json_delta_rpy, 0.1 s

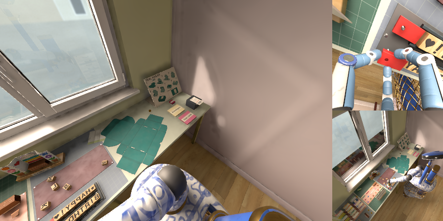R 341 499 806, -1 0 -100, -6 -100 0, 29, tips 0 -21 145, 19 11 145, -21 12 146. Base. Head -46 44. Camera -3 92 1536, 50 -52 -69, -72 -69 0

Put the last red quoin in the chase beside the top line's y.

{"arm": {"position": {"x": 0.3, "y": -1.6, "z": -2.2}, "grip": 0.10}}
